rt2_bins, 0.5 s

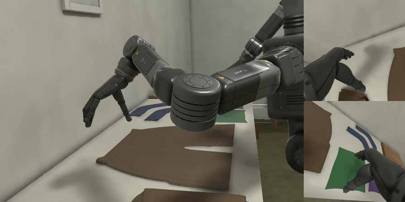R 319 -377 951, 0 0 -100, 100 0 0, 96, tips 15 -12 123, 21 106 124, 4 106 125, -13 107 122, -28 104 102. L 485 404 993, 0 -1 -100, -81 -58 0, 96, tips 15 12 123, 21 -106 124, 4 -106 125, -13 -107 122, -28 -104 102. Base. Camera -59 1084 1227, 49 -85 -21, -87 -49 -7

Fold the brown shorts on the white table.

0 128 126 127 129 128 128 0 128 128 128 128 128 128 128 128 128 128 128 128 128 128 128 129 126 129 128 128 128 0 128 128 128 128 128 128 128 128 128 128 128 128 128 128 128 127 136 124
